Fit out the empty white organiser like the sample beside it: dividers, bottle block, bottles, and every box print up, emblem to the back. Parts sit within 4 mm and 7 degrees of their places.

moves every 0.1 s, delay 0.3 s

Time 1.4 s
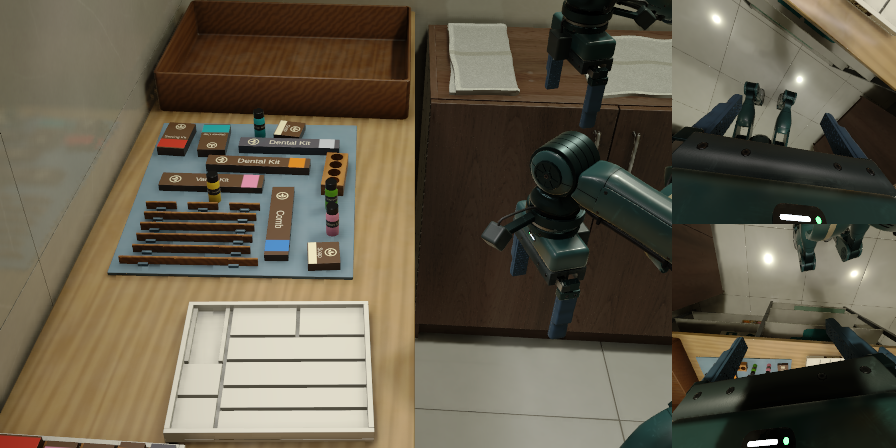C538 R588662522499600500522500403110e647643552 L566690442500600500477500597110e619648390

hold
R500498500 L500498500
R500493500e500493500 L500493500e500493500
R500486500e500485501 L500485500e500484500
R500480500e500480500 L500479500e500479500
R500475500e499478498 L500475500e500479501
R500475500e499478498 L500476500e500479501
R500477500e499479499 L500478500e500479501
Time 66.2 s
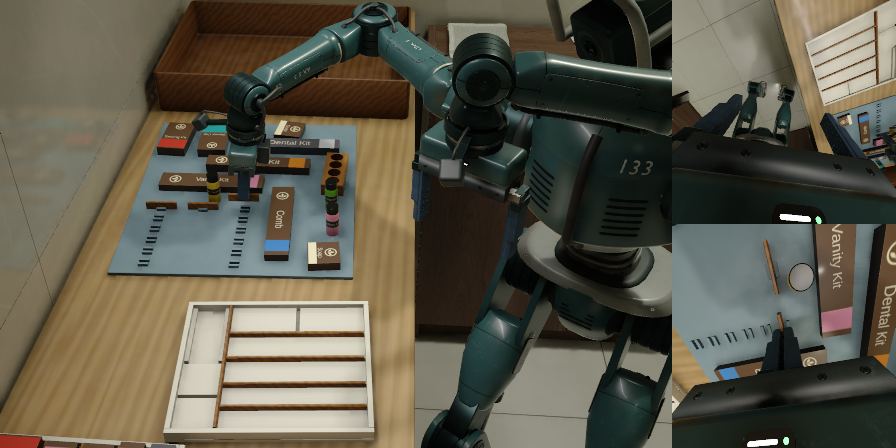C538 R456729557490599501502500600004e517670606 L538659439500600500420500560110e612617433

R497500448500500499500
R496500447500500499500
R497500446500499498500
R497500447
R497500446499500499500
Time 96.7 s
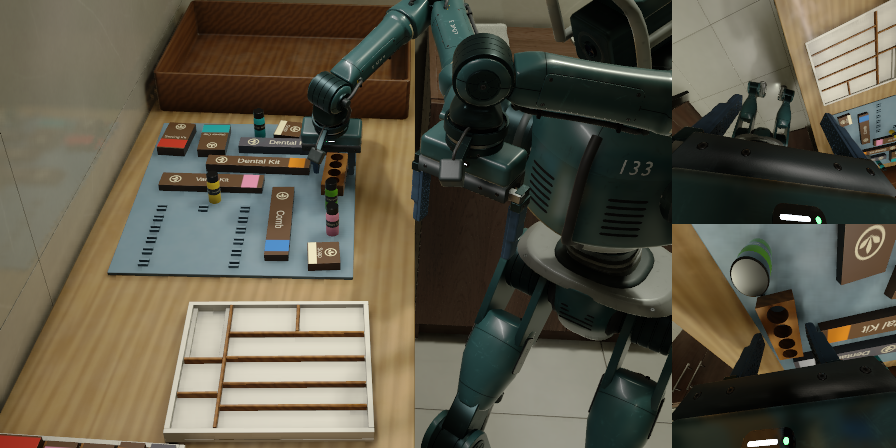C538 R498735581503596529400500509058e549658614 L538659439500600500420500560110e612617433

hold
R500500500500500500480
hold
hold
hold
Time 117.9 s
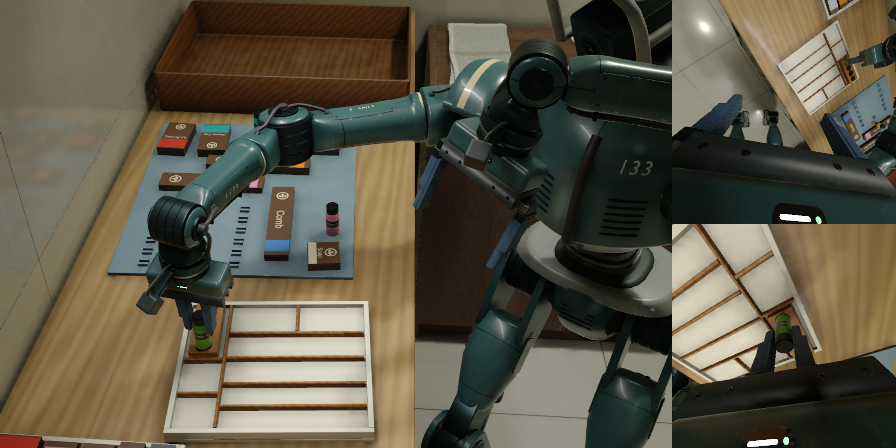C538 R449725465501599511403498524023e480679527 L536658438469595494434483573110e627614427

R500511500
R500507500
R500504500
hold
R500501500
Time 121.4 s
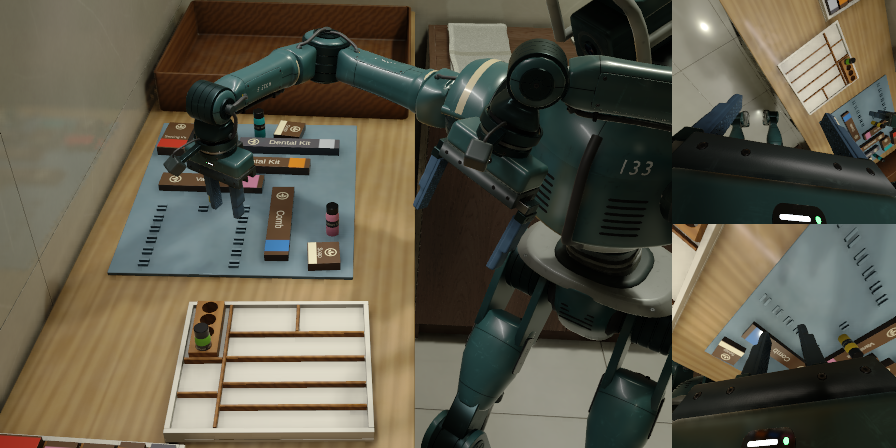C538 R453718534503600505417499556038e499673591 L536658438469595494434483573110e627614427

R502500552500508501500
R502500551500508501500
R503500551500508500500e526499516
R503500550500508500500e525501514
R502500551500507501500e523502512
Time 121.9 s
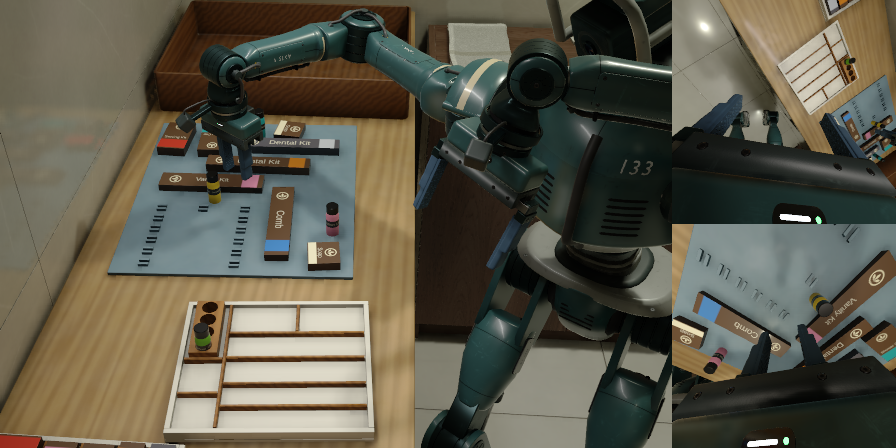C538 R454718563502600503427499568038e516671605 L536658438469595494434483573110e627614427

R502500551499507501500
R502500551499508501500
R502500551500508501500
R503500551500508501500e510500504
R503500551500508501500e507501503
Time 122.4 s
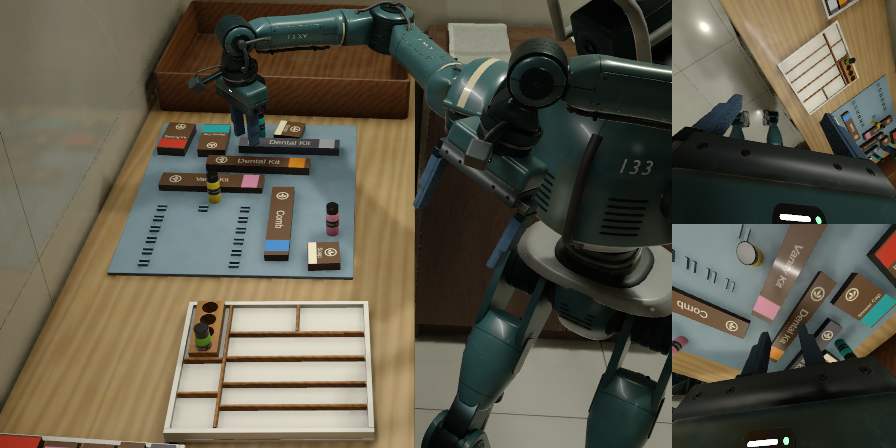C538 R456718592502600501438500578038e528671611 L536658438469595494434483573110e627614427

R502499545500507501500e505502502
R502500539500506501500
R501504527
R500506516501502500500
R500506507
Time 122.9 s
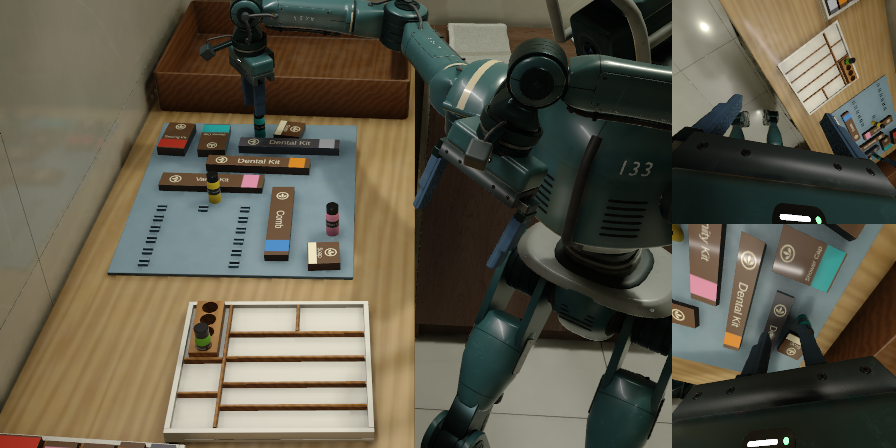C538 R458718618500600500450500587038e532671613 L536658438469595494434483573110e627614427

R500506502
R500504500
hold
hold
hold
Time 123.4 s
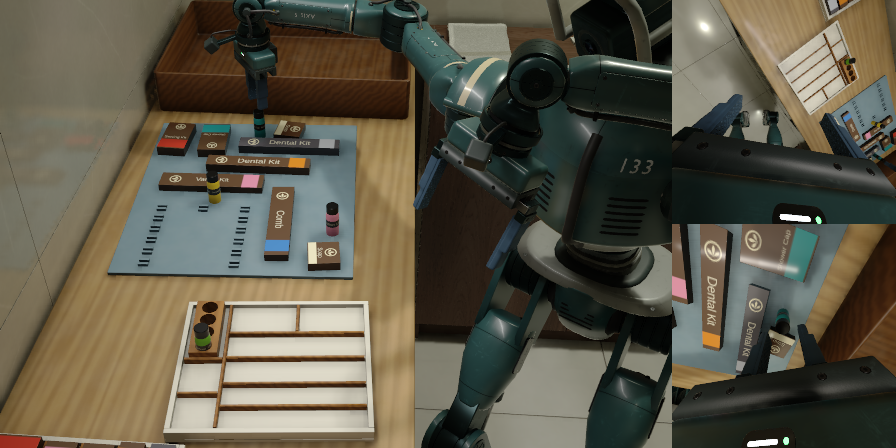C538 R458721625500600501452499588038e532672613 L536658438469595494434483573110e627614426

hold
R500502500
R500505500
R500511499
R500517498
R500519499
R500518500
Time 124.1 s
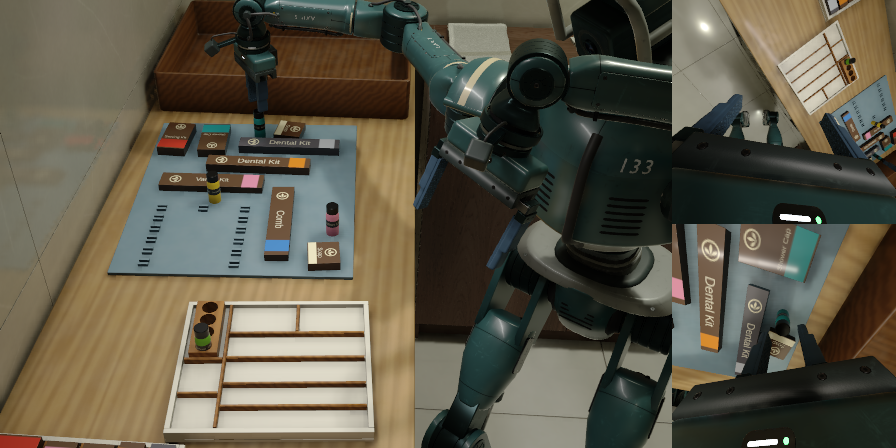C538 R458723625500600501452499588038e532672613 L536658438469595494434483573110e627614427

R500513500
R500507500
hold
hold
R500500500500500500482
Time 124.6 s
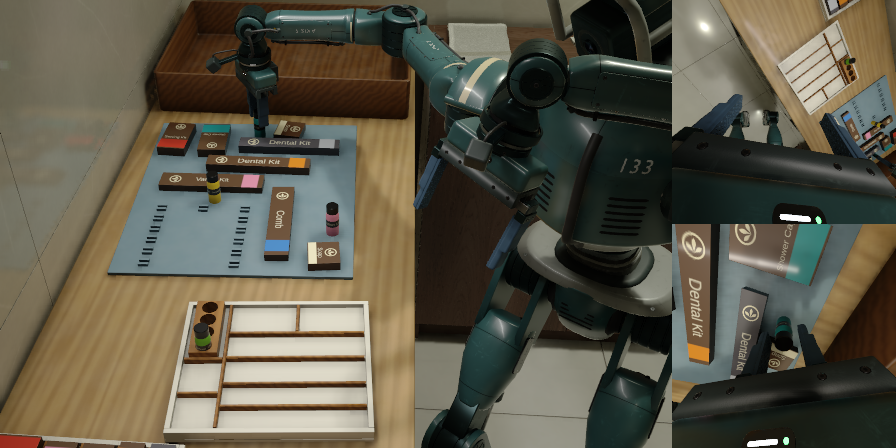C538 R458732624500600501452499588038e532675613 L536658438469595494434483573110e627614427

hold
hold
hold
hold
hold
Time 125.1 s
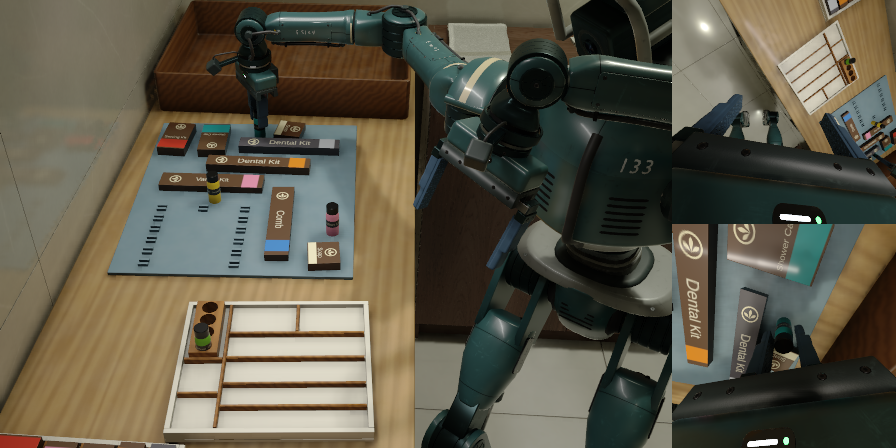C538 R458732624500600501452499588023e532675613 L536658438469595494434483573110e627614427

R500496500
R500492500e500501500
R500483500e500499500
R500474499
R500473495500499500500
R500477488500497500500
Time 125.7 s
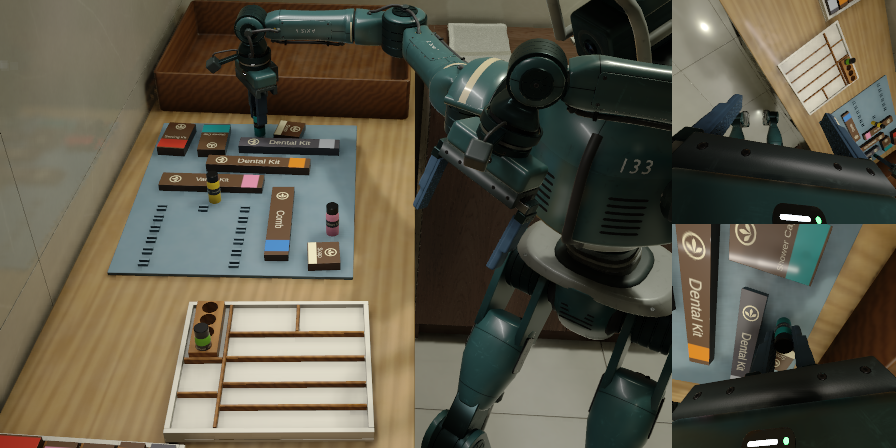C538 R458730624500600501452499588023e532674613 L536658438469595494434483573110e627614427

R499486476500494500500
R498494465500491500500
R497499456500489500500e497503499
R497500450500487500500e494505498
R497500447500487499500
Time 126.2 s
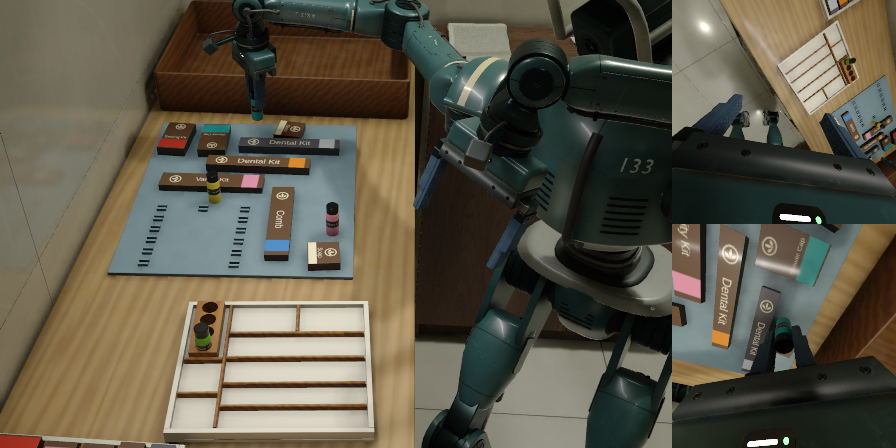C538 R458718616500600501446499584023e532670613 L536658438469595494434483573110e627614426

R498500448500487499500
R498500447499487500500
R497500448499487500500e482502492
R497500448500487500500e477503489
R497500448500487500500e475503487
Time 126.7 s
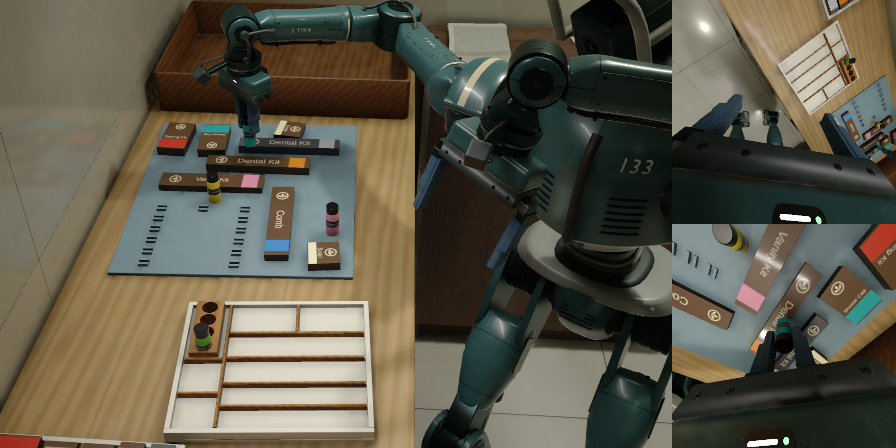C538 R456718588500600502427499569023e526671610 L536658438469595494434483573110e627614427

R497500448499487500500e474502485
R497500448499487500500e472503482
R497500447500486500500
R497500448500486500500
R497500448499487500500
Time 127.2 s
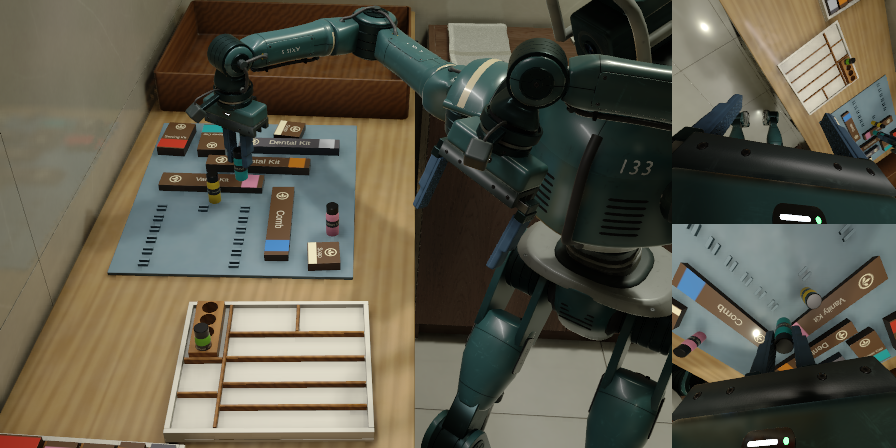C538 R454718559500600501413499548023e512672603 L536658438469595494434483573110e627614427

R497500448499487500500
R497500448500487500500
R497500448500487500500
R497500447500487500500
R497500448500487500500
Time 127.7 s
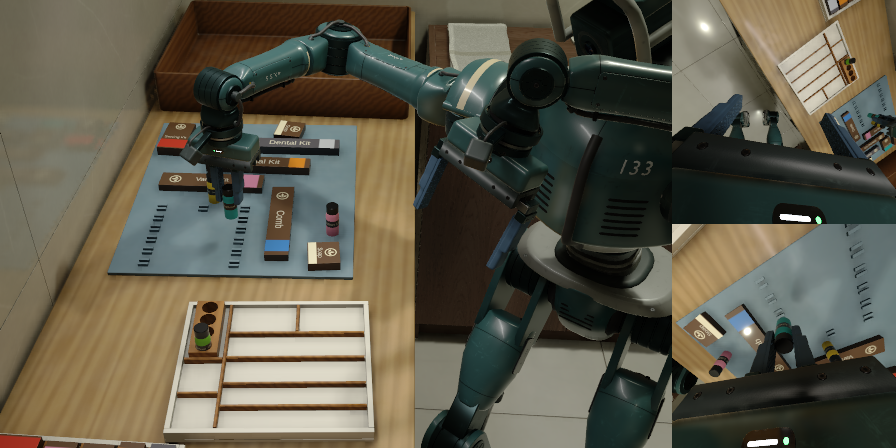C538 R452718529499600501403499524023e495674587 L536658438469595494434483573110e627614427

R497500448499487500500
R497500447499487500500
R497500447500487500500e485500454
R497500448500487500500e488498452
R497500453499488501500e492499456
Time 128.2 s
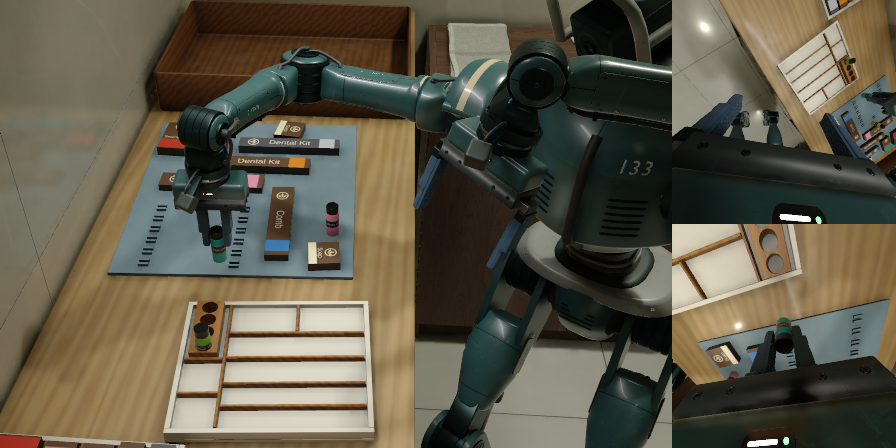C538 R450718500500600501400500499023e483676563 L536658438469595494434483573110e627614427

R498502460499490501500e496500464
R498508472500493500500
R499513483500495500500
R499512493
R500508498
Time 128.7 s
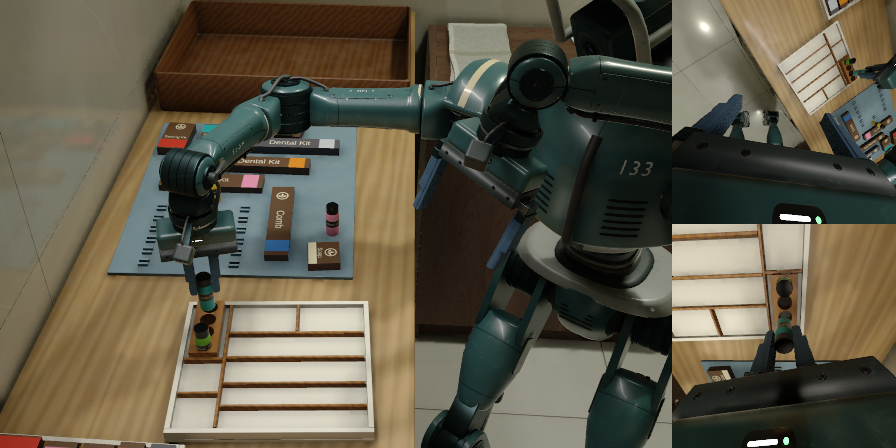C538 R449718474499600501403499477023e479676541 L536658438469595494434483573110e627614427

R500504500
hold
hold
hold
hold
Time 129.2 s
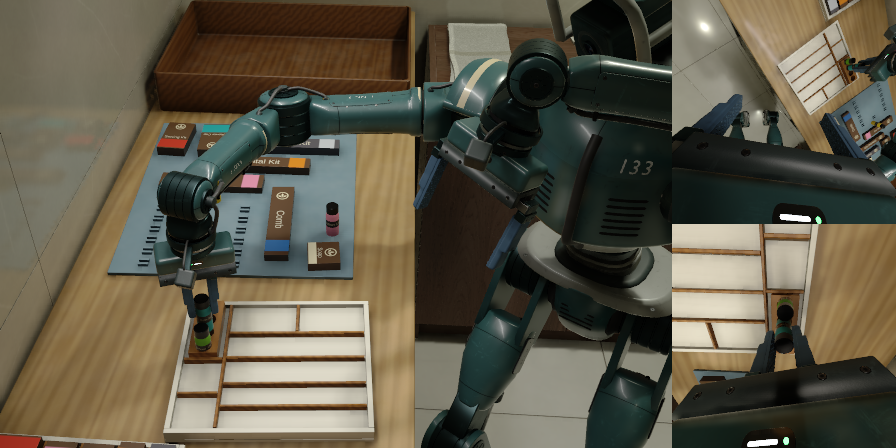C538 R449723471499600501403499474023e479678540 L536658438469595494434483573110e627614427

R500503500
R499505500
R499506500
R500507500
R501509500
R500511501
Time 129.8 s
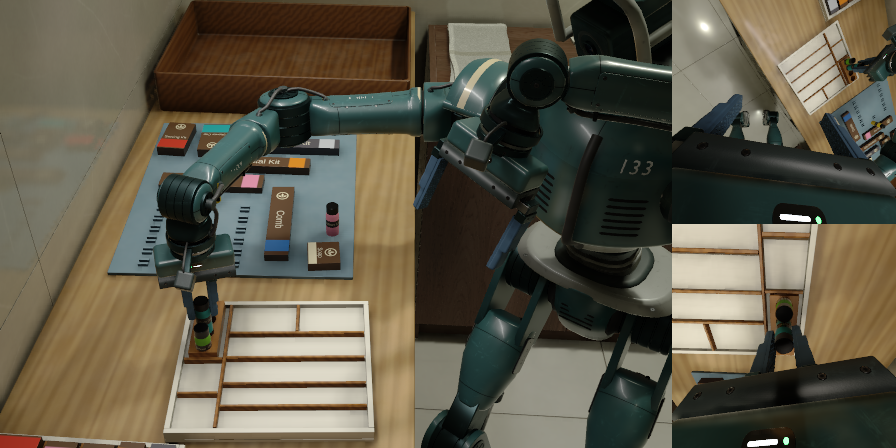C538 R448725471499600501403499474023e479678540 L536658438469595494434483573110e627614427

R500511500
R500510500
R500508500
R500505500
hold
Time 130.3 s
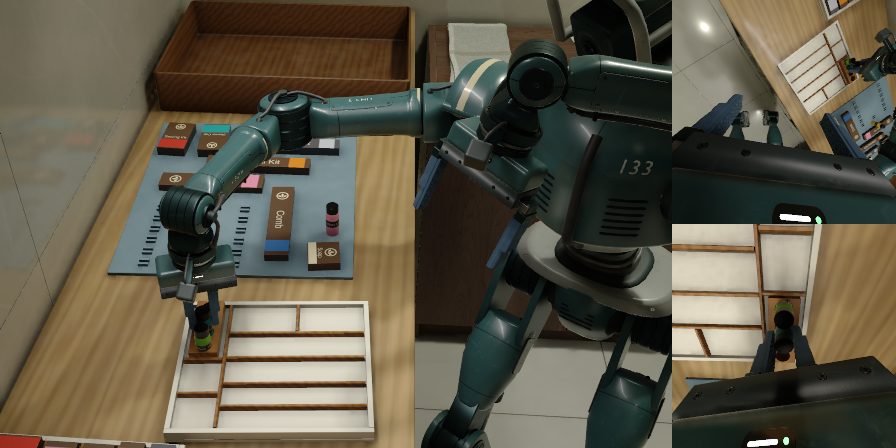C538 R448730472499600501403499474023e479680540 L536658438469595494434483573110e627614427

hold
R500500500500500500507
hold
hold
hold
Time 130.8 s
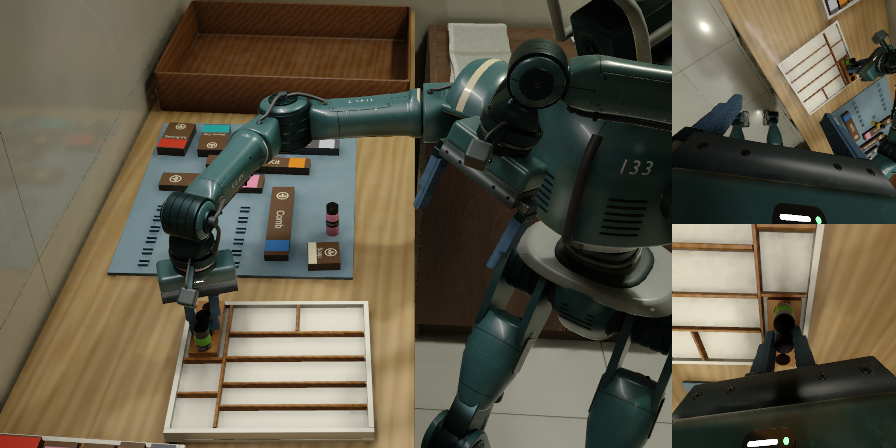C538 R448732472499600501403499474029e479681540 L536658438469595494434483573110e627614427

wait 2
R500497500
R500492500
R500482500
R500475501
R500474505501501500500
R499478512501502500508
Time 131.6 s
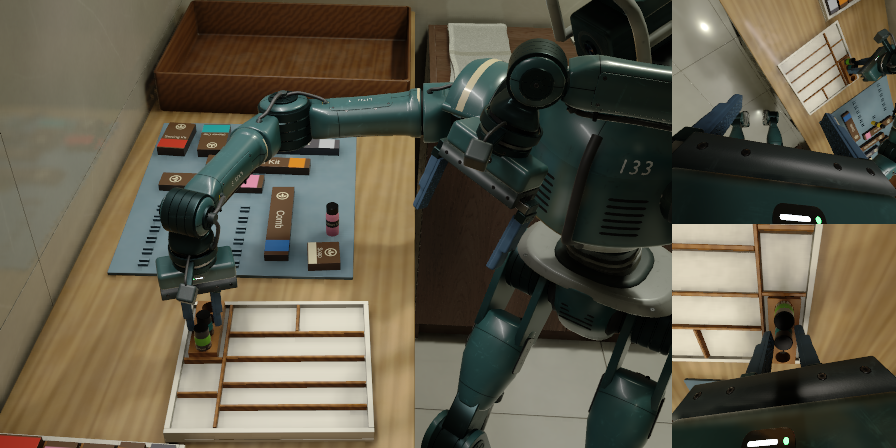C538 R448728472499600501403499474030e479679540 L536658438469595494434483573110e627614427

R498486524500505500500
R496495536500507500500
R495499546500509500500
R496500550500510500500
R496500552500510500500
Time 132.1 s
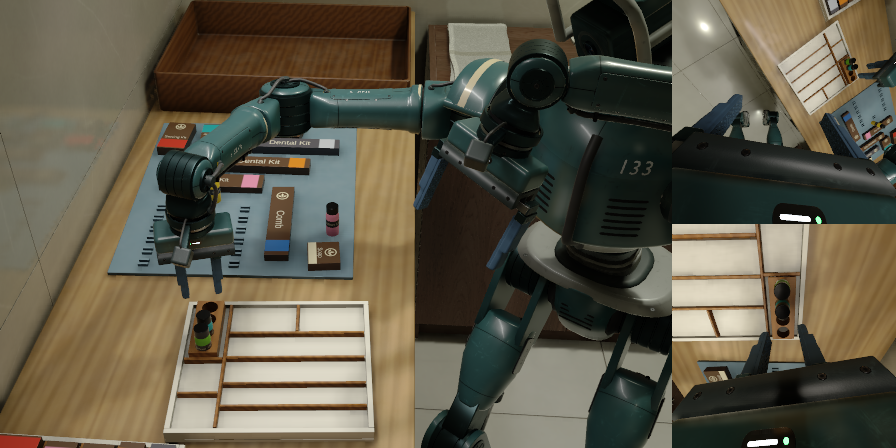C538 R447718482499600501402499481038e479676549 L536658438469595494434483573110e627614427

R495500553500510500500
R495500552500510500500
R495500552500510499500
R495500552500511499500
R495500552500511500500
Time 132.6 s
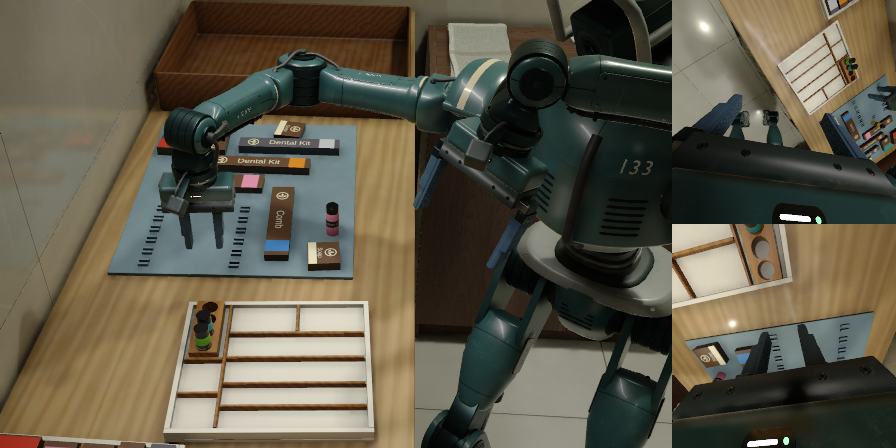C538 R445718511499600501400499500038e486675573 L536658438469595494434483573110e627614427

R495500552500510500500
R496500552500510500500
R495500553501510500500e521499525
R495500551501510500500e519501520
R496500546500509500500e516500516
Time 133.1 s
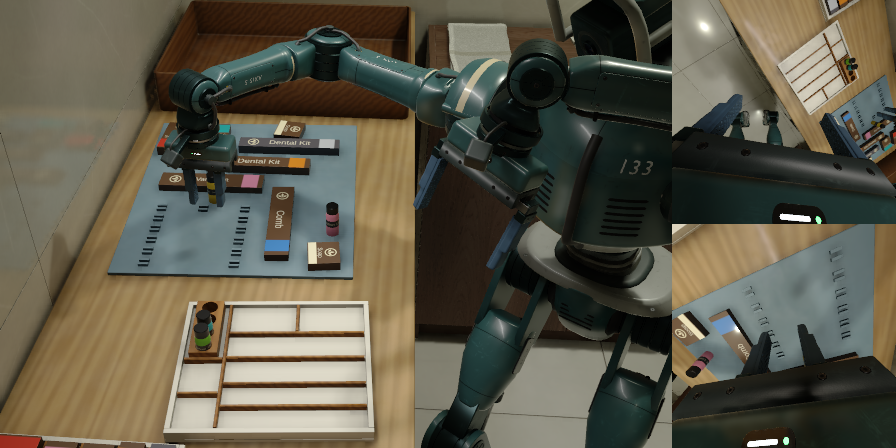C538 R443718540499600500402499521038e498673590 L536658438469595494434483573110e627614427

R496500541500508500500
R497502529500506500500
R498505517500503500500
R499507508
R500507502
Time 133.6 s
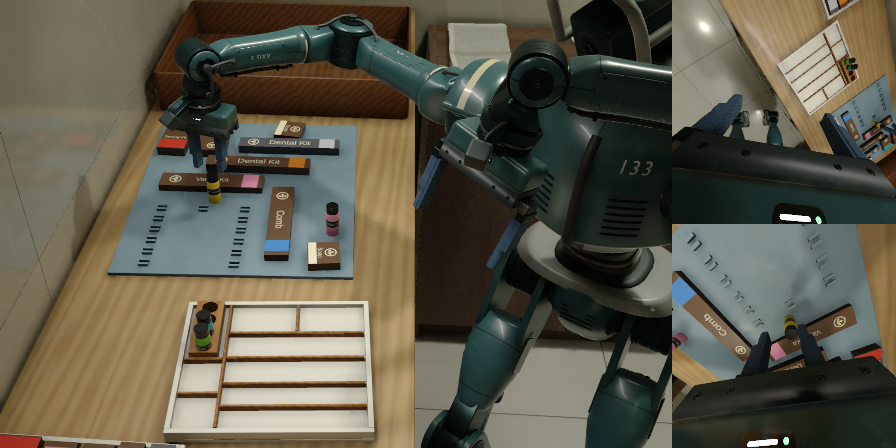C538 R441718564500600500407499536038e507672599 L536658438469595494434483573110e627614427

hold
hold
R500500500
hold
hold
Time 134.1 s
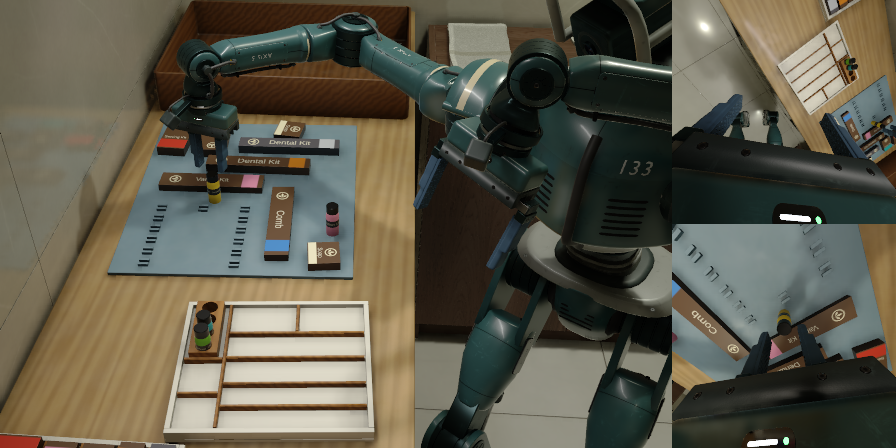C538 R440721566500600500407499537038e508672599 L536658438469595494434483573110e627614427

R500502500
R500505500
R500511500
R500517500
R500519500
R500518501
R500513501
R500507500
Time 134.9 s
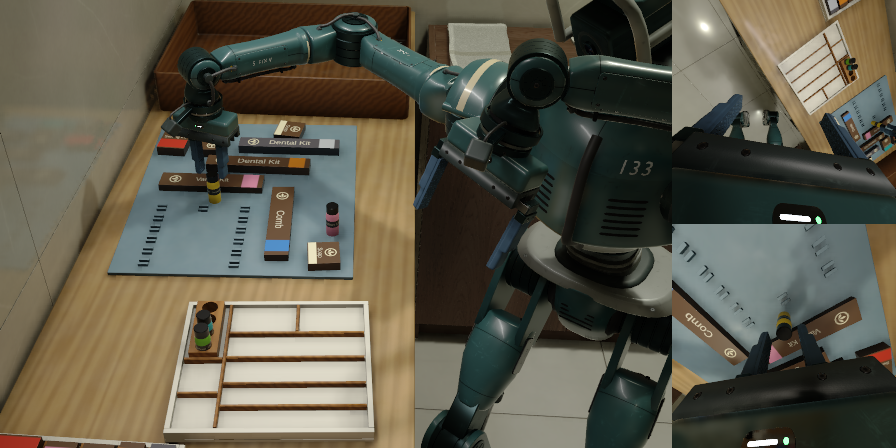C538 R440727566500600500407500536038e508672600 L536658438469595494434483573110e627614427

hold
hold
R500500500501500500482
hold
hold
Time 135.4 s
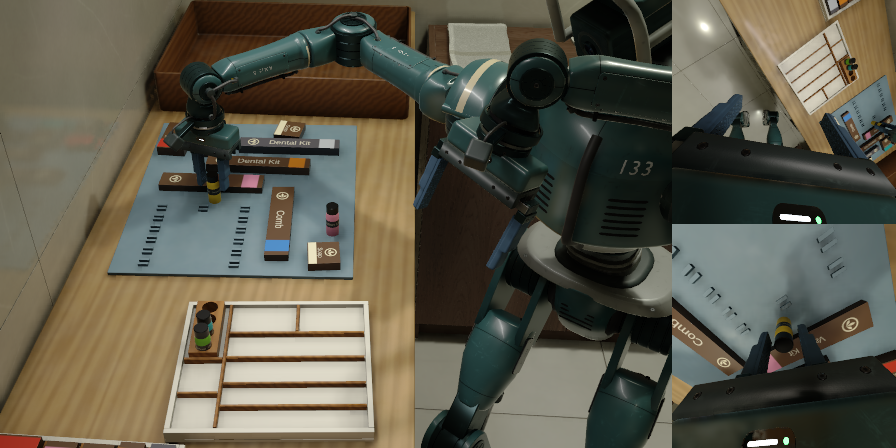C538 R440732566500600500407499536038e508672600 L536658438469595494434483573110e627614427

hold
hold
hold
hold
hold
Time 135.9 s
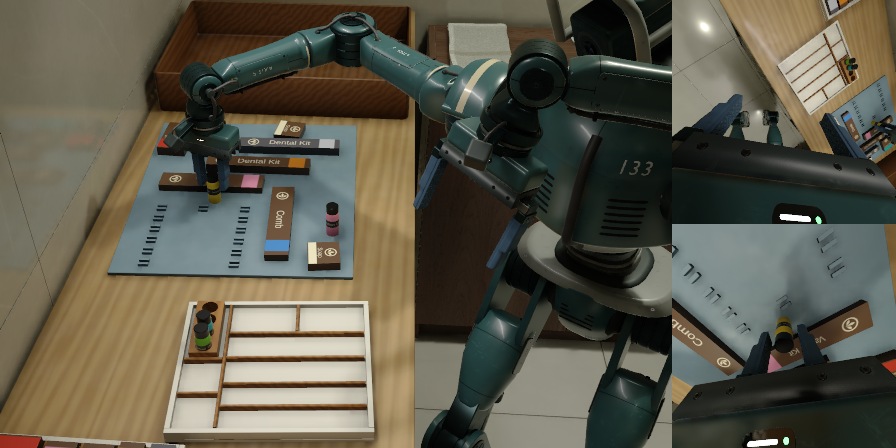C538 R440732566500600501407499536024e508672599 L536658438469595494434483573110e627614427

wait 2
R500497500
R500492500
R500482500
R500473500e500502500
R500473500e500503500
R501478498
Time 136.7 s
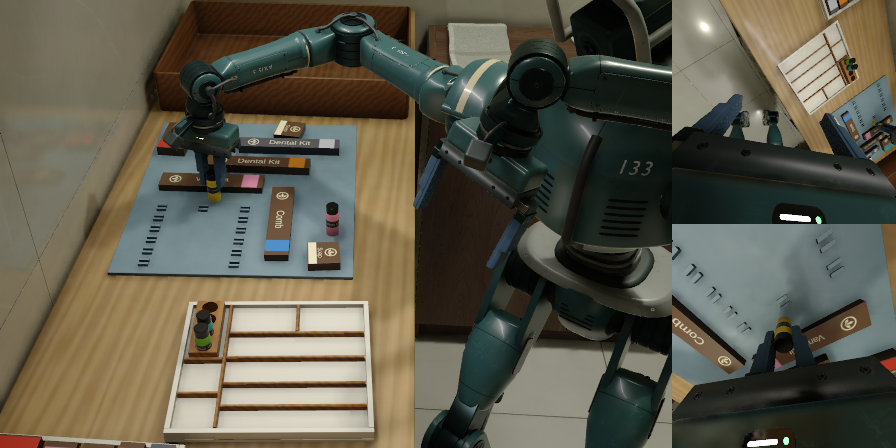C538 R440729566500600501407499536023e508672600 L536658438469595494434483573110e627614427

R501487491500498500500
R502495483500496500500
R503499470500494500500
R504500458500492500500
R504500450500490500500
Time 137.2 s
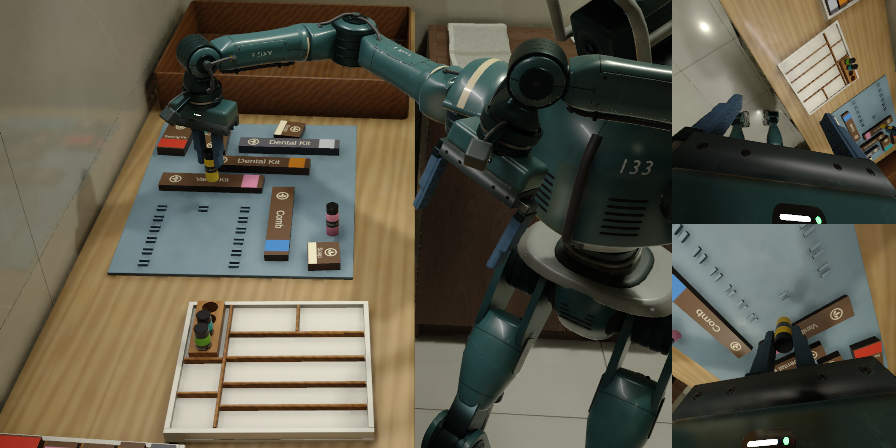C538 R441718563499600501406499535023e506672598 L536658438469595494434483573110e627614427

R505500448500489500500
R505501447500488499500
R505500446500489499500
R505500446499489500500
R505500447499489500500
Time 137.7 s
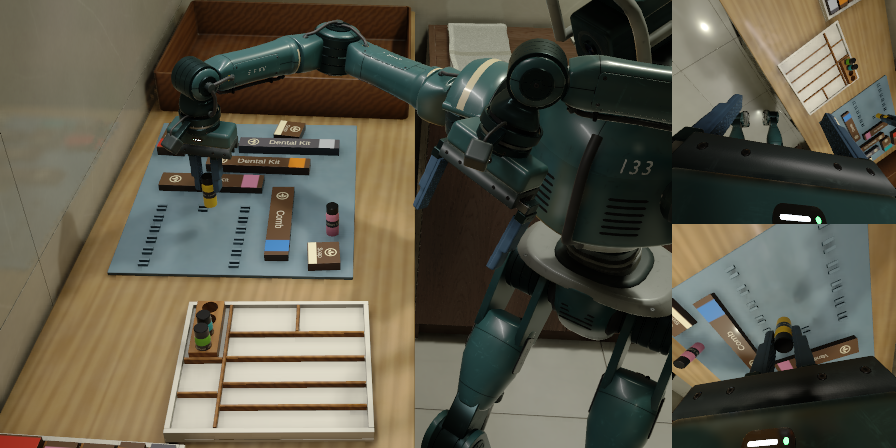C538 R443718538499600501402499517023e496673588 L536658438469595494434483573110e627614427

R505500447500489500500
R505500447500489500500
R505500446500488500500
R505500447500489501500e486500459
R505501451500490501500
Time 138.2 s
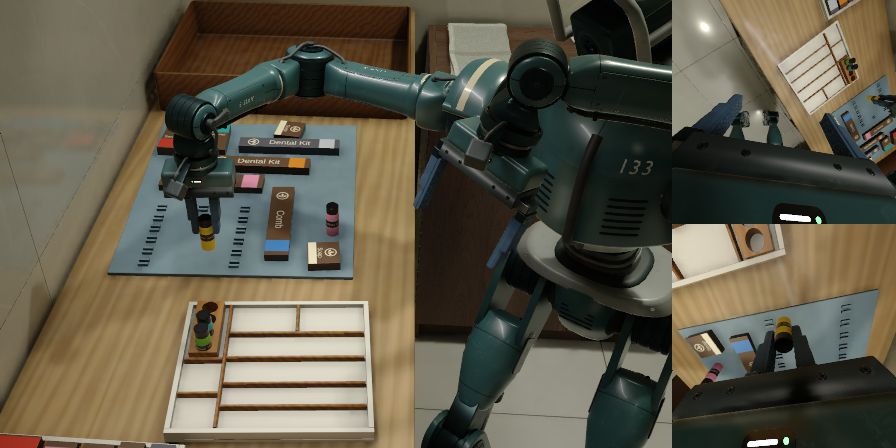C538 R446718508500600501400500496023e484676568 L536658438469595494434483573110e627614427

R504502457499491500500
R503508470499494500500
R502513482500496500500
R501512492500498500500
R500508497
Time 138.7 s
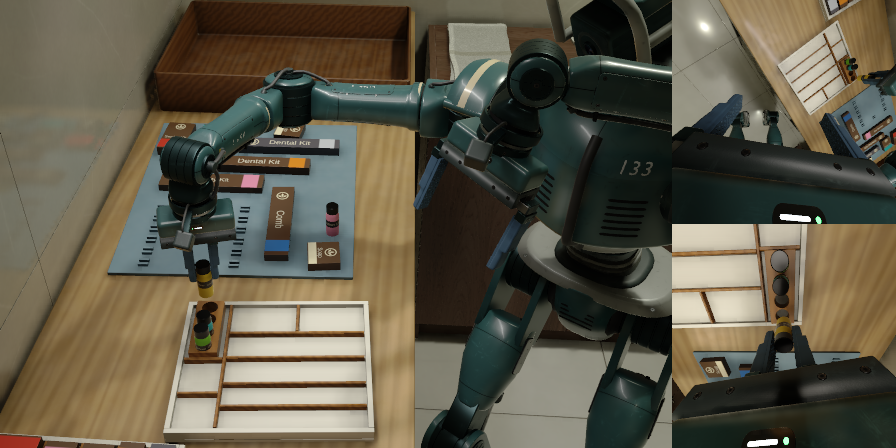C538 R448718482499600501403499477023e479677548 L536658438469595494434483573110e627614427

R500504500
hold
hold
hold
hold
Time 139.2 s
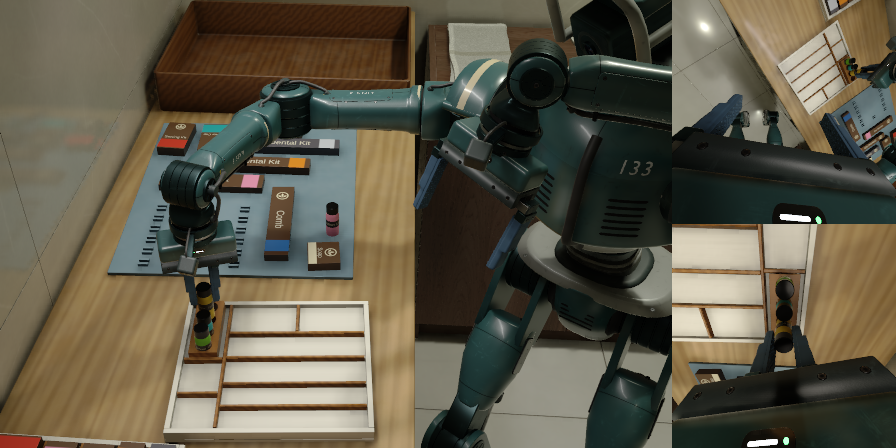C538 R448723478499600501403499474023e479678546 L536658438469595494434483573110e627614427

R500501500
R500503500
R500505500
R500506500
R500509500
R500511501
R500511501
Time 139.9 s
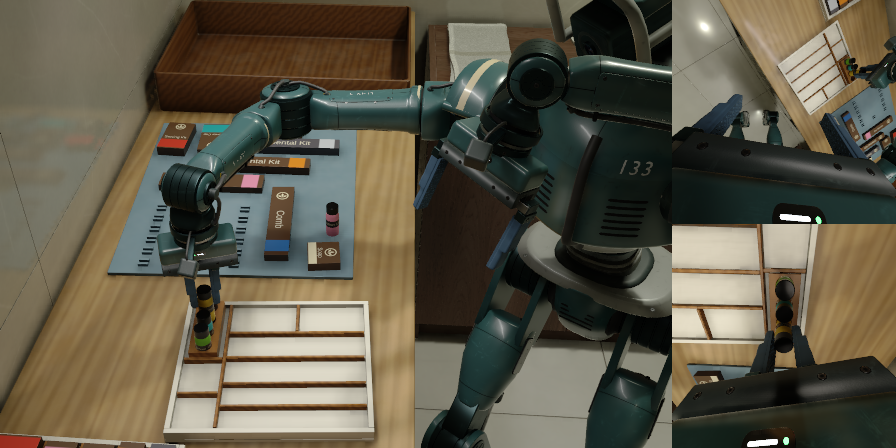C538 R448725478499600501403499474023e479679546 L536658438469595494434483573110e627614427

R500511500
R500508500
R500505500
hold
hold
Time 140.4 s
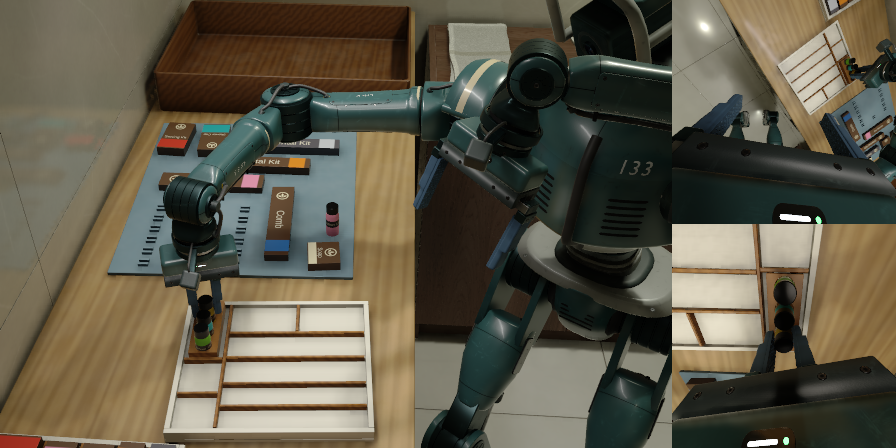C538 R448731479499600501403499474023e479680547 L536658438469595494434483573110e627614427

hold
R500500500500500500510
R500500500500500500507
hold
hold
hold
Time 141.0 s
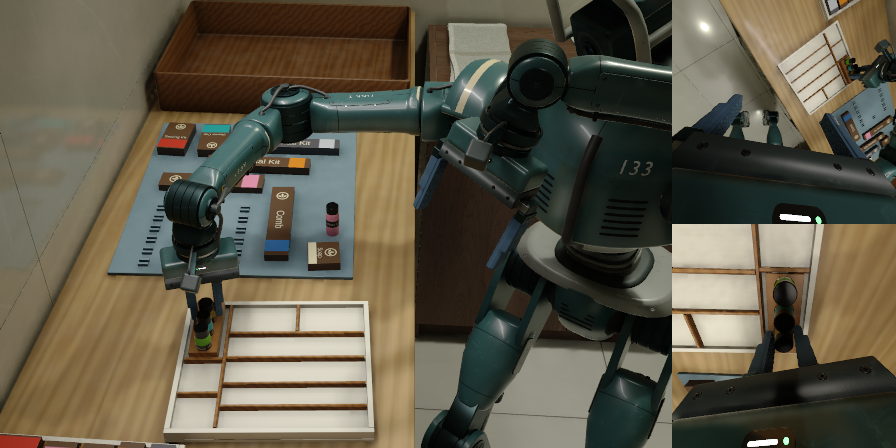C538 R448731479499600501403499474033e479681547 L536658438469595494434483573110e627614427

hold
R500496500
R500491500
R500482500
R501474501500501500500
R503473504500504500500
R507478510501509500508
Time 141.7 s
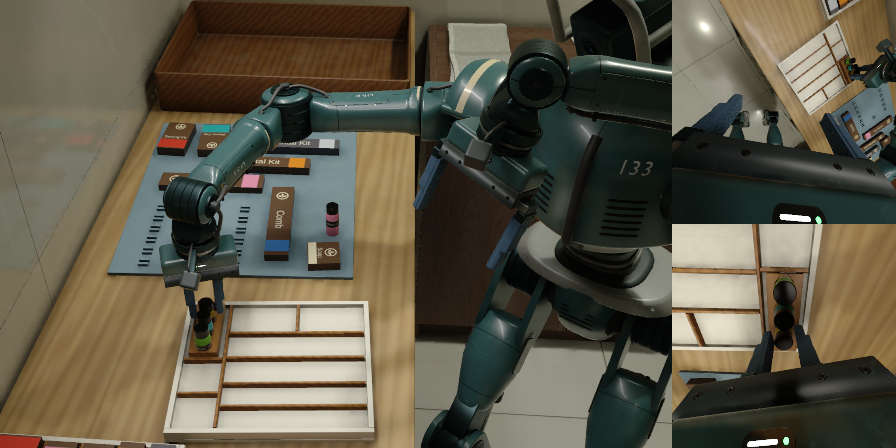C538 R448729479499600501403499474030e479679547 L536658438469595494434483573110e627614427

R514487519502517500500
R521494528502525500500
R526498535503532500500
R529500539504536500500
R531501540503537499500
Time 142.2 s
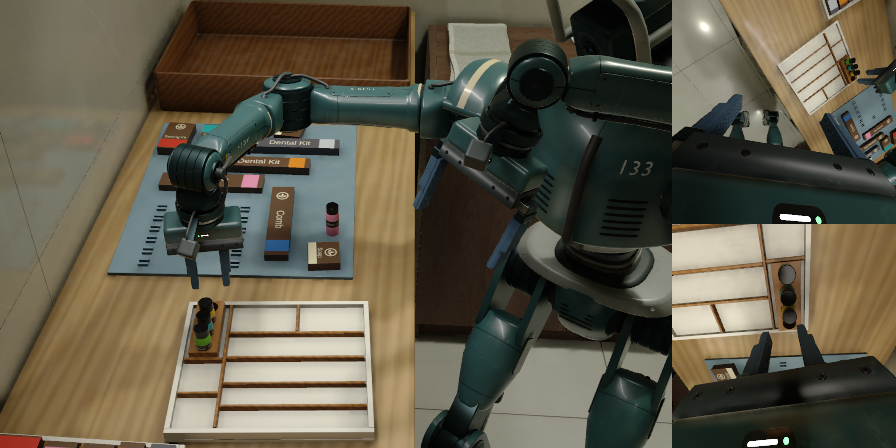C538 R453717485499600503400499494038e480677555 L536658438469595494434483573110e627614427

R531500541503537498500
R531500541503537497500
R532501540503537496500
R532500540503537496500
R531500539502537496500
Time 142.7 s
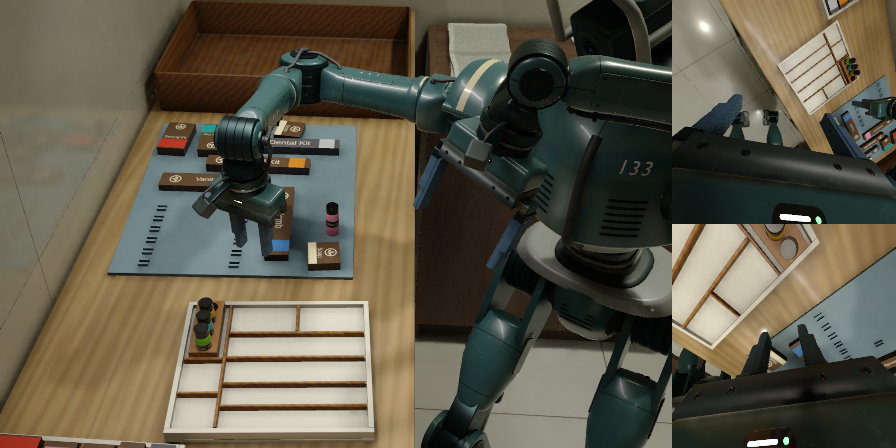C538 R470717506503600507419499559038e488675577 L536658438469595494434483573110e627614427

R531500539501538496500e535497540
R531500538501537496500
R529500534501534496500
R525500530501529496500
R517502521500521497500
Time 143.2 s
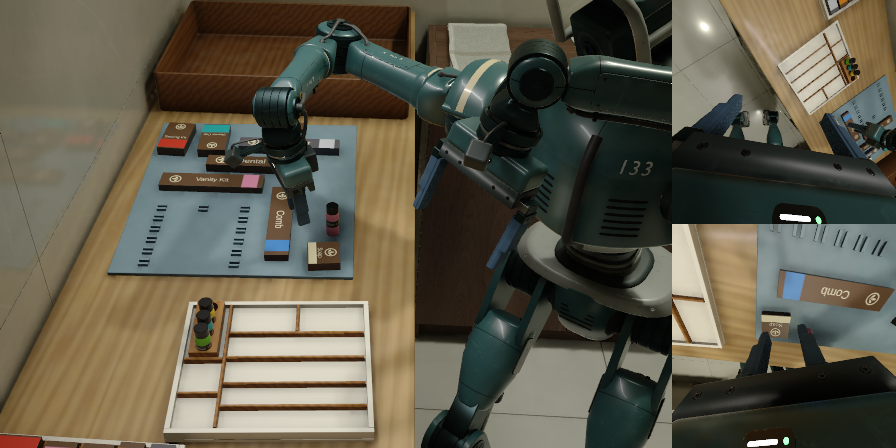C538 R487717528514599503478500598038e507673599 L536658438469595494434483573110e627614427

R510505513500513498500
R505507506500506499500
R501507502
hold
R500501500
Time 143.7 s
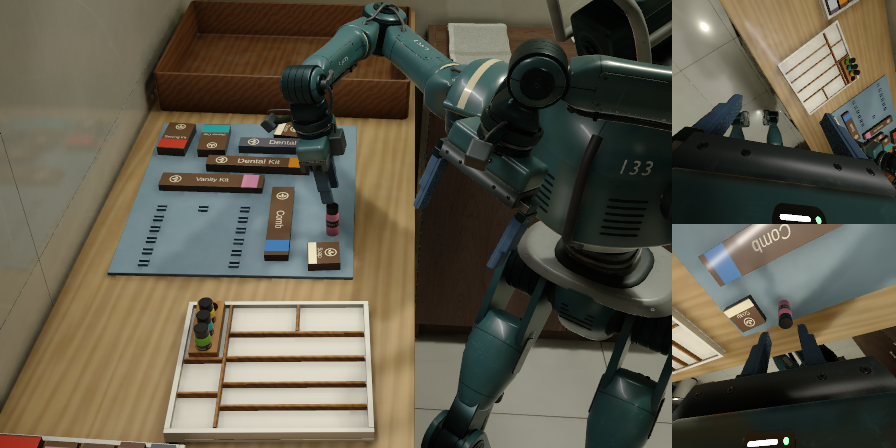C538 R498719541519598496520500598038e523671609 L536658438469595494434483573110e627614427

hold
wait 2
R500502500
R500506500
R500512500e500502500
R500516499e500503501
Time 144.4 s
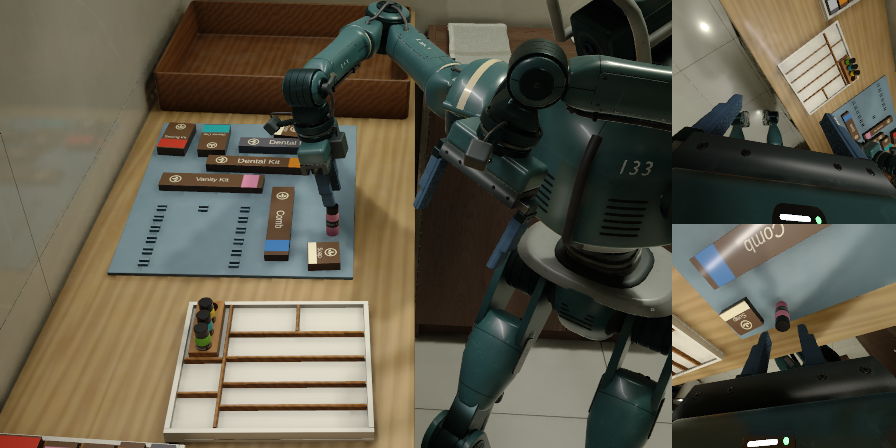C538 R498720541519598496520500598038e523671609 L536658438469595494434483573110e627614427

R500519499
R500519500
R500513500
R500507500
hold
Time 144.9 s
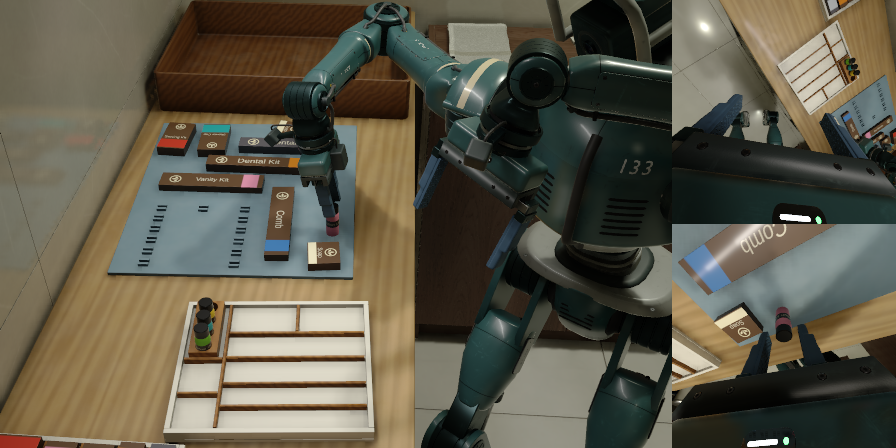C538 R498728541519598496520500598038e523671609 L536658438469595494434483573110e627614427

hold
R500500500500500500482
hold
hold
hold
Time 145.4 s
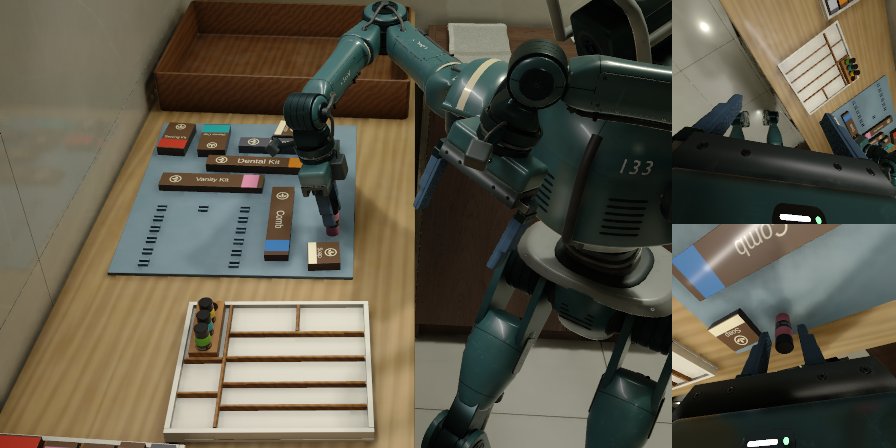C538 R498731541519598496520500598037e523670609 L536658438469595494434483573110e627614427

hold
hold
R500495500
R500490500
R500481500
R499474499500501500500e500504501
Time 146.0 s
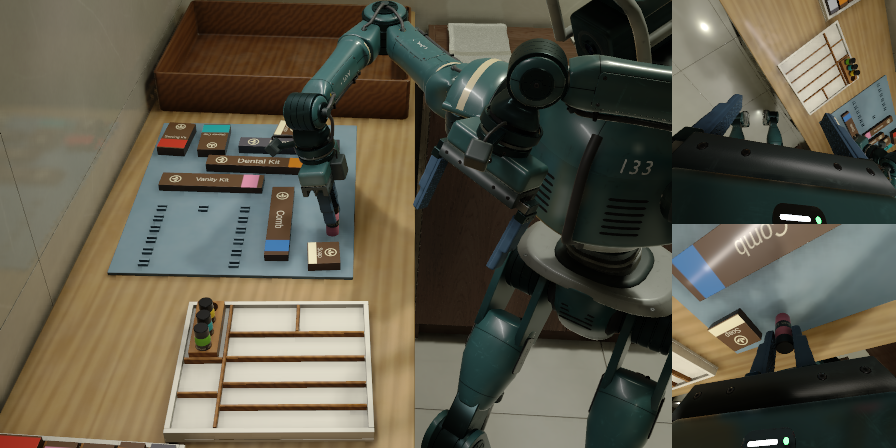C538 R498730541519598496520500598023e523670609 L536658438469595494434483573110e627614427

R496477495500503500500
R491485489500506500500
R483493481500511500500
R477498473500515499500
R473500469500517500500
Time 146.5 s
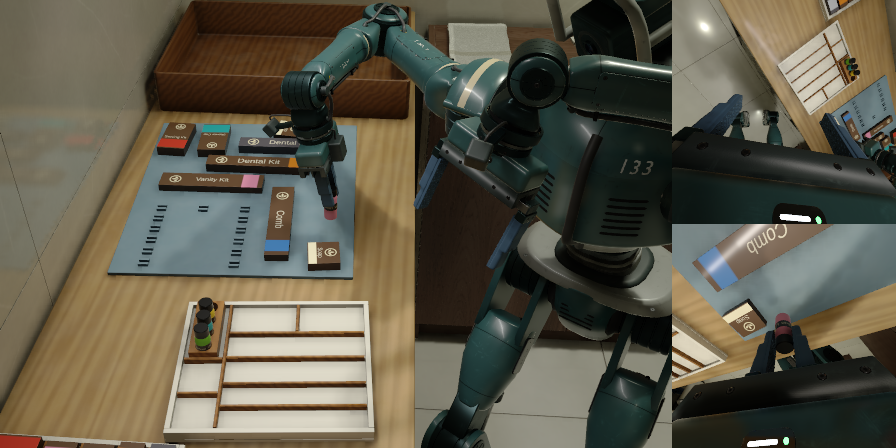C538 R496720538519598495525500597023e520671608 L536658438469595494434483573110e627614427

R471500467500519500500
R471500466500520500500
R470501466500519501500
R470500467500519501500
R471500467500519501500
